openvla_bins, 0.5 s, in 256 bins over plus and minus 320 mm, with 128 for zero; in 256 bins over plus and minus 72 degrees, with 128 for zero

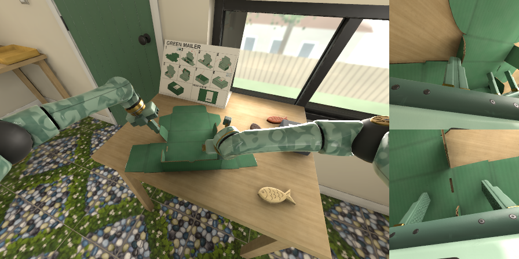R 91 77 606, -3 19 98, 100 -5 4, 100. L -157 2 625, 41 62 67, 91 -33 -25, 0. Base. Head 0 46. Camera 505, 0 -70 -72

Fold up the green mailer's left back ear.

128 128 128 128 128 128 231 143 128 130 129 131 125 0 128 128 128 128 128
